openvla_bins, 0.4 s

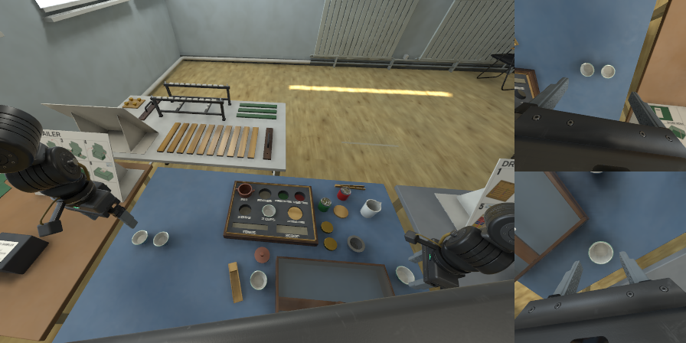R 471 301 554, 0 65 76, 47 -67 57, 68. L -396 130 506, 0 65 76, -98 -15 13, 110. Base. Camera 693, 0 -65 -76

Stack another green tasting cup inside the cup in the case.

128 132 133 128 128 128 158 128 128 128 128 128 128 255 128 128 128
